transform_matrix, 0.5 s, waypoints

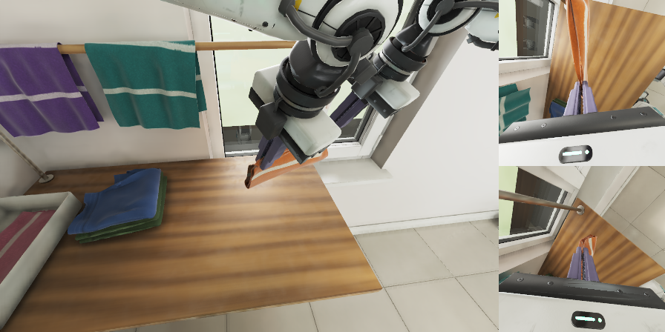R 555 -193 222, 30 28 -91, -76 -51 -40, 4. L 443 -30 222, 37 18 -91, -74 -53 -40, 6. Base. Head 0 42. Camera 154 0 467, 74 0 -67, 0 -100 0
right matrix: 0.580 -0.759 0.295 0.555 -0.812 -0.509 0.285 -0.193 -0.066 -0.405 -0.912 0.222; gripper: 0.004
left matrix: 0.558 -0.744 0.369 0.443 -0.827 -0.533 0.176 -0.030 0.066 -0.403 -0.913 0.222; gripper: 0.006
base: 0.000 0.000 0.000
head: 0.000 0.734

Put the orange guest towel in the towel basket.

right matrix: 0.578 -0.759 0.300 0.556 -0.814 -0.509 0.279 -0.193 -0.060 -0.405 -0.912 0.222; gripper: 0.000
left matrix: 0.560 -0.743 0.366 0.442 -0.826 -0.534 0.180 -0.031 0.062 -0.403 -0.913 0.221
base: -0.001 0.000 0.033
head: -0.002 0.733
